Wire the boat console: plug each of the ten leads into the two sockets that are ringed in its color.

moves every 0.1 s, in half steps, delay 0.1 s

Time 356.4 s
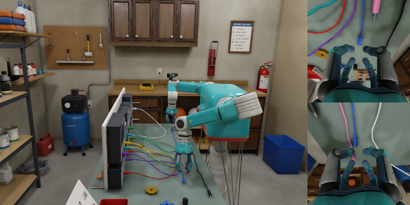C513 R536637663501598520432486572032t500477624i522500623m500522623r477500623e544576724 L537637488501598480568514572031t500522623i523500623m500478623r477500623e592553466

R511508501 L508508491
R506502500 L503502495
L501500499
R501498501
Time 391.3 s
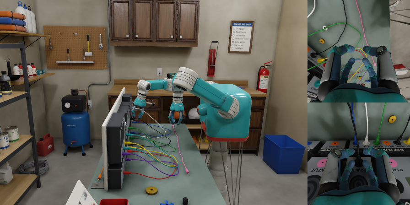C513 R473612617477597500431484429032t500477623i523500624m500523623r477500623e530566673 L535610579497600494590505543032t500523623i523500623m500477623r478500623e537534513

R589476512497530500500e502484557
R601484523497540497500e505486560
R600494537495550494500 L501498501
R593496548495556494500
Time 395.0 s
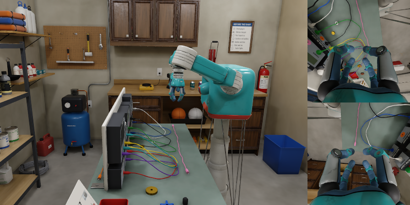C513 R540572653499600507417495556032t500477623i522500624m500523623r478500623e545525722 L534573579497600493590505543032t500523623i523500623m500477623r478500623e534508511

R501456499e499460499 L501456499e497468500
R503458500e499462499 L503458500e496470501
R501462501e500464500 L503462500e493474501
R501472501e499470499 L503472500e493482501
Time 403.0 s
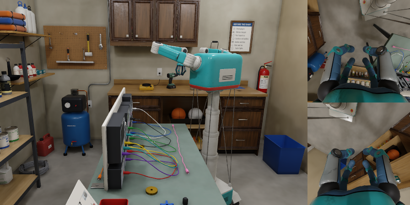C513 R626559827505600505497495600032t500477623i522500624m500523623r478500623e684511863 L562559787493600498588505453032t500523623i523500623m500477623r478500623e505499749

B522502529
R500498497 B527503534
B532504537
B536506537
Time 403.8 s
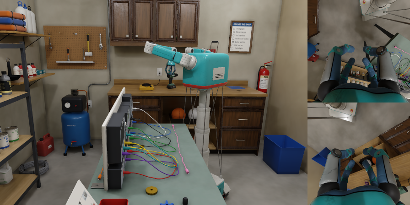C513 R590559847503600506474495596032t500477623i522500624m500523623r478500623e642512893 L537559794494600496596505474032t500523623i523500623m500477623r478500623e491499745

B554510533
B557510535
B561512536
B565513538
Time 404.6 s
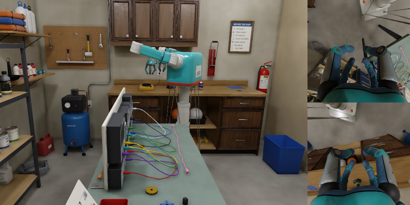C513 R518559866501600507441495581032t500477623i522500624m500523623r478500623e553512927 L488559798496600494599505510032t500523623i523500623m500477623r478500623e464499736

B572518544
B574519548
B573519550
B574521549
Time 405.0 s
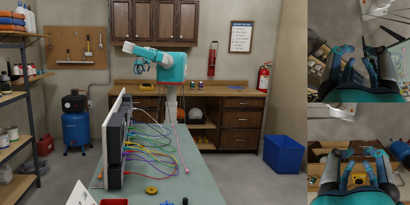C513 R475559866500600507426495567032t500477623i522500624m500523623r478500623e498512933 L459559793497600494595505530032t500523623i523500623m500477623r478500623e448499727

B573522547
B572524547
B571525547
B571526546
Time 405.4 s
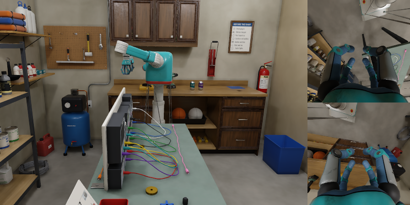C513 R432559857498600507414495551032t500477623i522500624m500523623r478500623e439512927 L432559782498600493587505549032t500523623i523500623m500477623r478500623e435499716

B569528545
L500498497 B567529543
B566530541
B563532538
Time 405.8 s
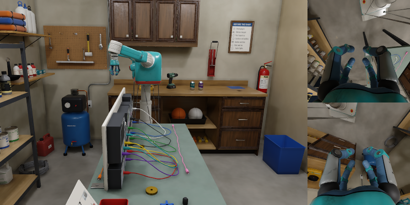C513 R394559840497600506405495532032t500477623i522500624m500523623r478500623e386512910 L408559767500600493575505565032t500523623i523500623m500477623r478500623e424499702

B563533536
R501498499 B561534533
B559535531
B558536527
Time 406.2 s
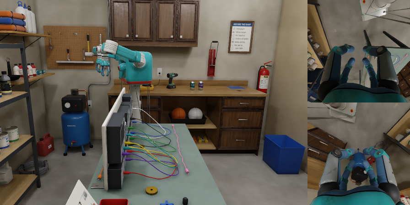C513 R364559820496600506401495515032t500477623i522500624m500523623r478500623e343512886 L391559750501600493563505578032t500523623i523500623m500477623r478500623e418499689

B556537524
B553538522
B549538518
B545539514
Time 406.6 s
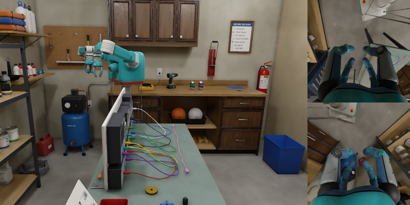C513 R342559800495600505400495501032t500477623i522500624m500523623r478500623e312512862 L379559734502600493551505586032t500523623i523500623m500477623r478500623e415499677

B540539510
B536540506
R505496503 B531541501
B525541497
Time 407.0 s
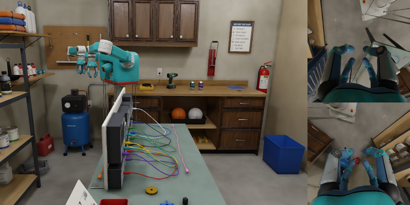C513 R329559784495600505400495492032t500477623i522500624m500523623r478500623e292512842 L371559722503600494543505590032t500523623i523500623m500477623r478500623e412499668

B520542493
B516542489
B511543485
hold
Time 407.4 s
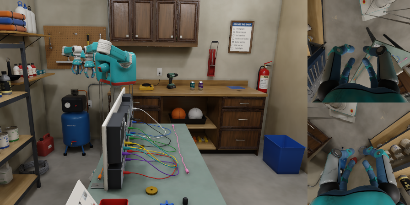C513 R323559777495600504401495488032t500477623i522500624m500523623r478500623e282511832 L368559717503600494539505592032t500523623i523500623m500477623r478500623e411499664

hold
hold
hold
hold
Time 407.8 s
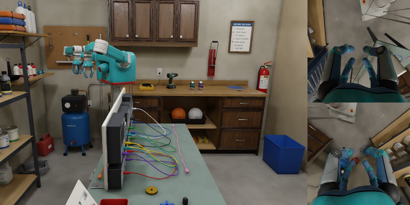C513 R323559781495600504400495492032t500477623i522500624m500523623r478500623e284512836 L365559719502600493544505590032t500523623i523500623m500477623r478500623e405499663

hold
hold
hold
hold
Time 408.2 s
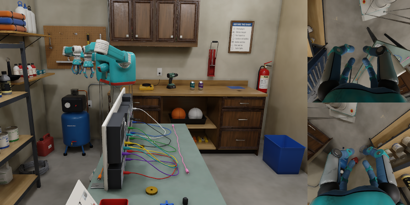C513 R323559779495600504401495491032t500477623i522500624m500523623r478500623e283512835 L366559718503600493542505590032t500523623i523500623m500477623r478500623e407499663

hold
B501500501
B507500506
B520500515
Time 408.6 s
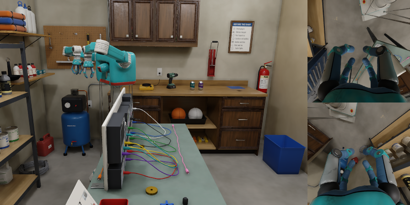C513 R323559779495600504401495491032t500477623i522500624m500523623r478500623e283512835 L366559717503600494542505591032t500523623i523500623m500477623r478500623e407499663

B532501519
B542499516
B551499529
B558500541
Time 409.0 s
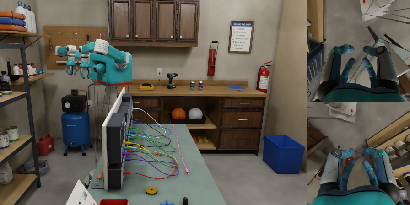C513 R312559761494600504402495482032t500477623i522500624m500523623r478500623e270512817 L361559704503600494534505594032t500523623i523500623m500477623r478500623e407499655

L504498499 B562502545
B563503545
R500498494 B561504543
B558505536
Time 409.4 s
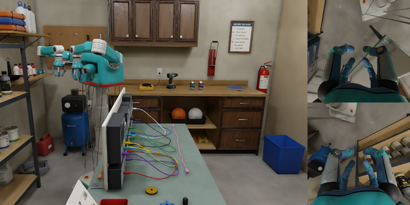C513 R296559729494600503406495466032t500477623i522500624m500523623r478500623e247512779 L354560681504600495518505598032t500523623i523500623m500477623r478500623e407499641

B553506524
B544507512
R502498506 B534508504
B523508494
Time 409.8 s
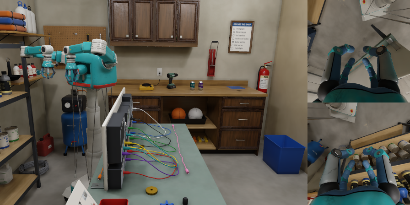C513 R287560702494600502412496453032t500477623i522500624m500523623r478500623e231512742 L351560662505600495504504600032t500523623i523500623m500477623r478500623e410499629

L504494510 B511509485
B505510485
R502496506 B508509501
B516509515
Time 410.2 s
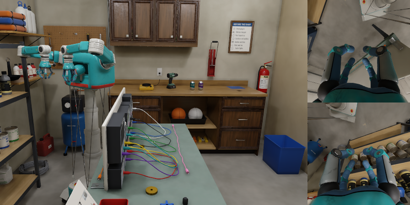C513 R285559699493600502412495453032t500477623i522500624m500523623r478500623e227511736 L348559659505600495504505600032t500523623i523500623m500477623r478500623e407499624

B524509518
B530508519
B536508524
L500496506 B543509529
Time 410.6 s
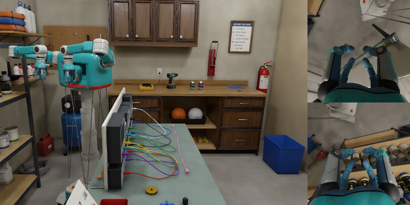C513 R285559679493600501418495443032t500477623i522500624m500523623r478500623e223512712 L352559647505600496492505600032t500523623i523500623m500477623r478500623e414499621

R502498496 B548510535
B553510544
L502500496 B557511550
B561512552
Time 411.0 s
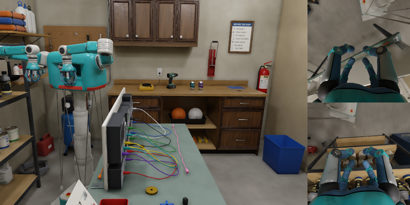C513 R286559647493600500429495429032t500477623i522500624m500523623r478500623e220512671 L359559627506600497475505597032t500523623i523500623m500477623r478500623e423499612

R501498499 B563514553
L503498497 B565516558
B567517561
B568519560
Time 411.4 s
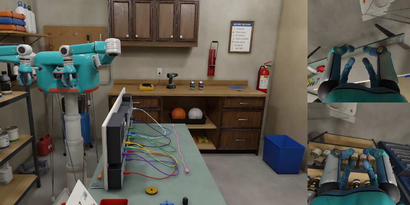C513 R296559606493600498447495415032t500477623i522500624m500523623r478500623e226512615 L370559604507600498453505588032t500523623i523500623m500477623r478500623e437499604

B566521558
B566523556
B564525553
B562526551
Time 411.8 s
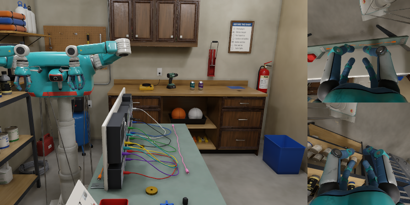C513 R315559567494600497469495405032t500477623i522500624m500523623r478500623e245512559 L388559583507600500434505575032t500523623i523500623m500477623r478500623e453499599

B559528547
B556529540
B552531533
L501498501 B547532527
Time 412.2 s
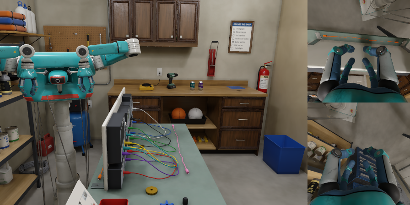C513 R338559539495600496489495401032t500477623i522500624m500523623r478500623e272512515 L406559569507600501420505560032t500523623i523500623m500477623r478500623e466499599

B544533521
B537534513
B530535506
B523536497
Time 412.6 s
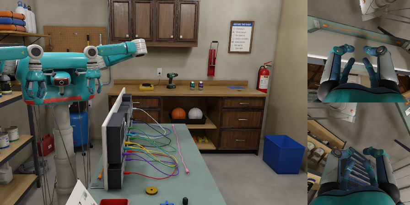C513 R355559523495600495501495400032t500477623i522500624m500523623r478500623e294512490 L419560562506600502413505549032t500523623i523500623m500477623r478500623e475499599

B515537489
R495496507 B508537483
L496496504 B503538486
B501537504
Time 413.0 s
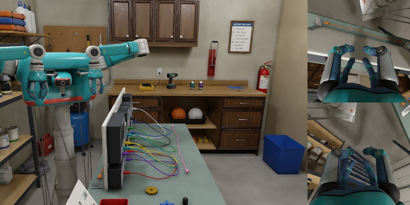C513 R357559520495600495501495400032t500477623i522500624m500523623r478500623e299511484 L421559558507600502413505549032t500523623i523500623m500477623r478500623e479499597

B499535533
B499535545
L503500503 B498536556
R501498501 B498537559
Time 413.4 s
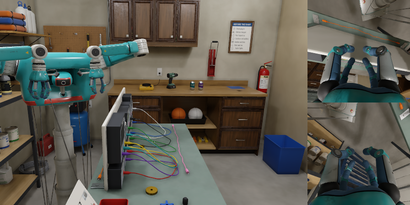C513 R361559522496600495508495400032t500477623i522500624m500523623r478500623e303512483 L423559564507600503410505543032t500523623i523500623m500477623r478500623e478499602

B497539565
B497540573
L501498501 B496542579
B496544581
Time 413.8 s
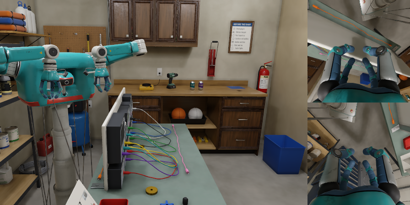C513 R374559525497600494525495403032t500477623i522500624m500523623r478500623e323512477 L427559577506600504404505527032t500523623i523500623m500477623r478500623e475499623

B495546585
L499496501 B495548586
R501498501 L501498501 B494550583
B494553583
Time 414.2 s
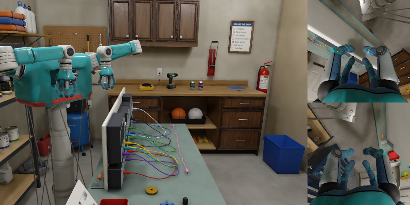C513 R390559532498600493547495412032t500477623i522500624m500523623r478500623e351512473 L430559596505600505400505503032t500523623i523500623m500477623r478500623e465499651

B494555585
B495557578
B495561565
B495563552
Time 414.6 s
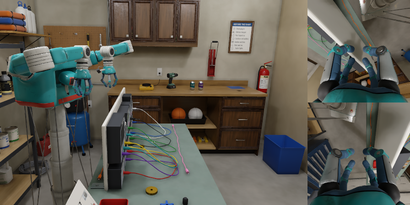C513 R408559545500600493569495428032t500477623i522500624m500523623r478500623e385512477 L428559617503600506403505476032t500523623i523500623m500477623r478500623e448499679

B494566541
B493567552
B493568564
B495570547
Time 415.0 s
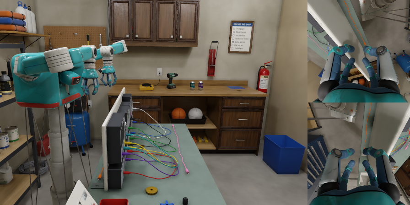C513 R415559552501600494579495439032t500477623i522500624m500523623r478500623e403512483 L424559627503600507408505462032t500523623i523500623m500477623r478500623e435499692

B497572515
B496573501
R491496490 L494494490 B496574491
hold
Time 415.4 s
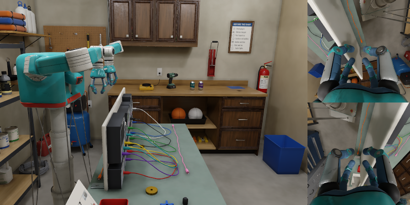C513 R421560557501600493583495445032t500477623i522500624m500523623r478500623e419512491 L426560632502600507410505456032t500523623i523500623m500477623r478500623e425499702

hold
hold
hold
hold
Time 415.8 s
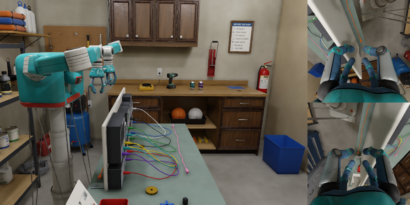C513 R422559560502600493585495448032t500477623i522500624m500523623r478500623e419511491 L424559635502600507412505453032t500523623i523500623m500477623r478500623e424499702

hold
hold
hold
hold
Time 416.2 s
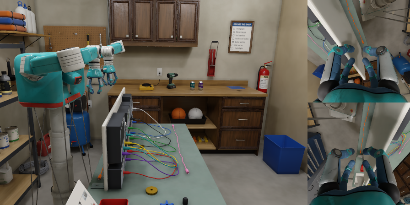C513 R418559555501600493582495442032t500477623i522500624m500523623r478500623e413511488 L425559630502600507409505459032t500523623i523500623m500477623r478500623e429499699

hold
R503508495 L502510506t500502500i501500500m500499500r498500500 B499501483
R499522466500504500500 L500522497
R489540440499508499500 L495540497504498499500
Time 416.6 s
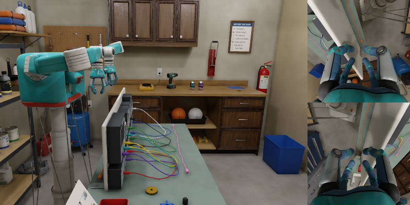C513 R420561557501600493582495443032t500477623i522500624m500523623r478500623e418512490 L427561633502600506410505457033t500523623i523500623m500477623r477500623e426500702

R496556447496504498500 L483560529503492497500i501500500m500499500
R503570455495500497500 L477576555503486497500
R505584439 L481588554504484499500
R503588422496504498500 L485590540504486499500
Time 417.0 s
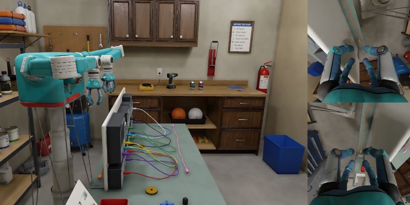C513 R419575545502600490581493442032t500477623i522500624m500523623r478500623e408519479 L422576640503600510413507451035t500525623i524500623m500476623r476500623e428507704

R501588416495506497500 L484590539504488499500
R498586422495504497500 L483592544504488499500
R496584426495504497500 L485590546504488499500
R498584422496506498500 L486590542503488497500
